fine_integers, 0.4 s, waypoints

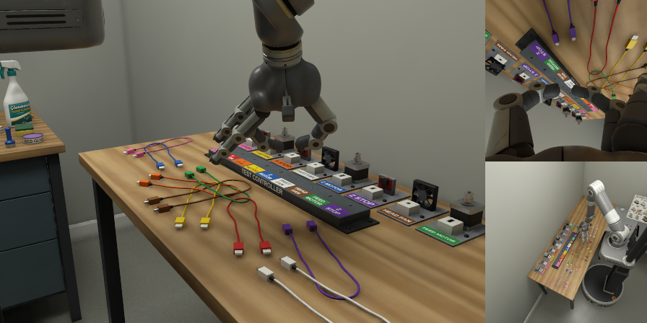R 436 -167 139, 31 23 -92, -73 68 -8, 19, tips 0 -23 158, 30 125 157, 0 20 160, -30 125 157. Base. Camera -104 -749 378, 57 76 -31, 80 -60 -1
43598,-16694,13907,-11206,25126,1164,1884,0,-2259,15789,3034,12505,15666,0,1955,16016,-3034,12505,15666,0,0,0

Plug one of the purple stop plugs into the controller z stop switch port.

40823,-19088,7376,-14284,23296,4525,1865,0,-2271,15780,3034,12550,15627,0,1978,16029,-3034,12550,15627,-8,0,-3
